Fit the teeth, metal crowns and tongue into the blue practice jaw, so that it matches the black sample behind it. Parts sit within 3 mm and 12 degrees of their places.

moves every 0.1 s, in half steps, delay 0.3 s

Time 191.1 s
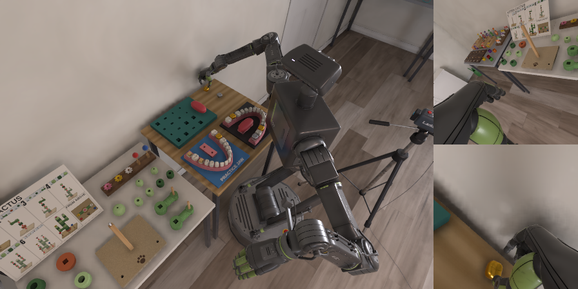C552 R483768579499600500416500554028t515518624i515577626m507543574r490540566l479539560e573686564 L532698299501600500598499518096t515512623i521394624m504394625r487393622l472396602e610701301

R501522498t500499500m500500501r500500501
hold
hold
Rl500499500
Rt500505500i500495500
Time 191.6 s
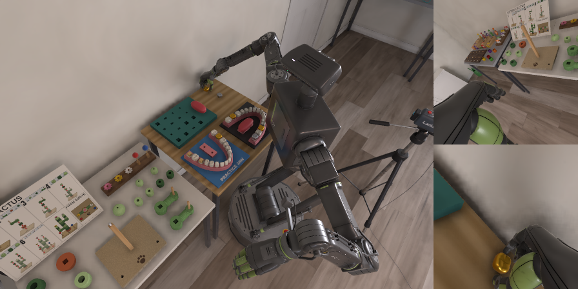C552 R485775578500600500410500544025t515519625i515575626m506543574r490541566l479540560e571686564 L532698299501600500598499518096t515512623i521394624m504394625r487393622l472396602e610701301

hold
Rt500505500i500494500
Rt500504500i500494500
Rt500504500i500494500
Rt500502499i500497499r500500499
Rt500506498i500493498m500500498r500500498l500501499
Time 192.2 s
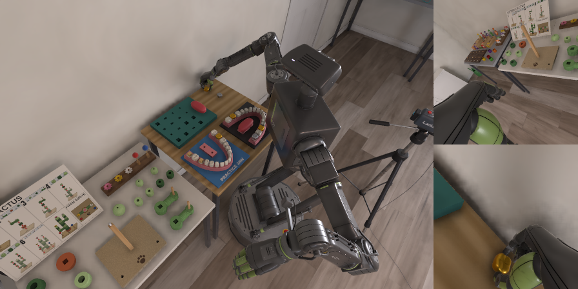C552 R485775578500600500410500544018t515524624i515570626m506543574r490540567l478539560e571686564 L532698299501600500598499518096t515512623i521394624m504394625r487393622l472396602e610701301

Rt501511497i501490497m500500497r500500497l501500497
Rt501512497i501489497m500500497r500500497l501501497
Rm500500497r500500497
R498498499m500500497r500500497l501501497
Rm500500497r500500497
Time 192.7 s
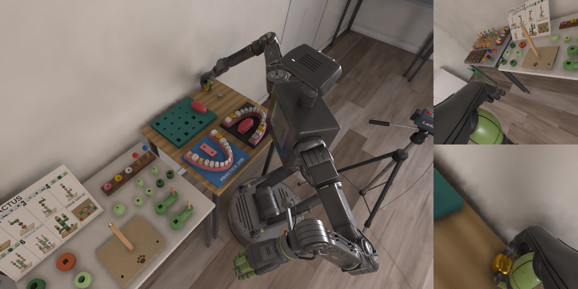C552 R485775578500600500410500544016t515525624i515568625m506543572r490540564l479539558e571686564 L532698299501600500598499518096t515512623i521394624m504394625r487393622l472396602e610701301

Rm500500497r500500497l500500498
R500496500m500500497r500500497l500500498
R500476500
R501454498500498500500m500500497r500501498l500501498
R501430488500490500500
R500418471500482500500e538490497
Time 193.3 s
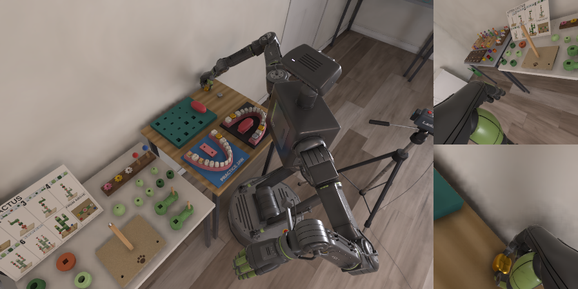C552 R485775578500600500410500544016t515525624i515568625m507544567r490540559l479540554e571686564 L532698299501600500598499518096t515512623i521394624m504394625r487393622l472396602e610701301

R499430441500474500500t500511498m500501498r499501499l500501499e531494497
R498454414500470500500e521494497
R498478397500466500500e506498499
R498494390500466500500r500501499e497502501
R497498387500466500500e484502501
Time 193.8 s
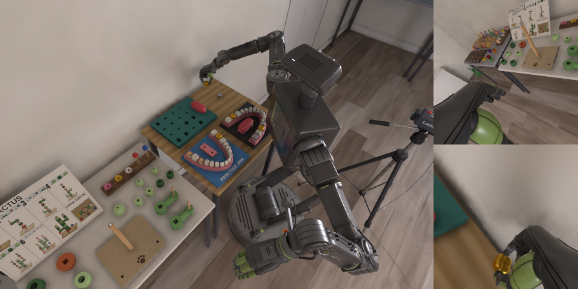C552 R485759571500600500406500533016t515525624i515568625m507544564r490541557l479541552e580684564 L532697299501600500598499518096t515512623i521394624m504394625r487393622l472396602e610701301

R499502388498466499500e479504503
R499500388498466499500e472506502
R499500388498466499500e464508502
R499498388500466500500
R499500388500466500500
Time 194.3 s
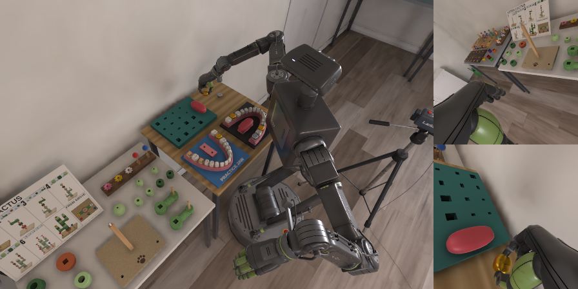C552 R485756542500600501400500502016t515525624i515567625m507545563r490542556l478542551e578684564 L532697299501600500598499518096t515512623i521394624m504394625r487393622l472396602e610701301

R499500388497466501500
R499500388497466501500
R499498388500468500500
R499498388500468500500
R499498388498466499500
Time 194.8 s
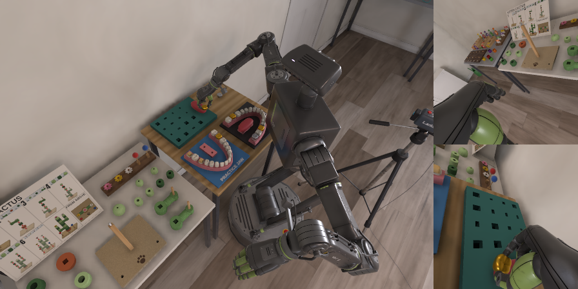C552 R484756512500600500404500471016t515525624i515567625m507545563r490542556l478542551e565686564 L532698298501600500598499518096t515512623i521394624m504394625r487393622l472396602e610701301

R500500391498466499500
R500500391500466500500e405516462
R498498390499466502500e405512455
R498496390499466502500e406512446
R501498389498466499500e409514438
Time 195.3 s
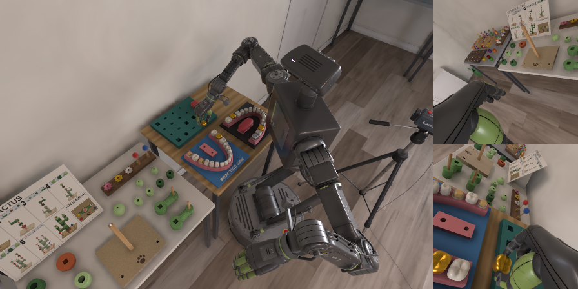C552 R484756478500600500420500440016t515525624i515567625m507545563r490542556l478542551e538693557 L532698298501600500598499518096t515512623i521394624m504394625r487393622l472396602e610701301

R501498392498468499500
R498498392499468502500
R499498395499472502500
R499500405499476502500
R501510435
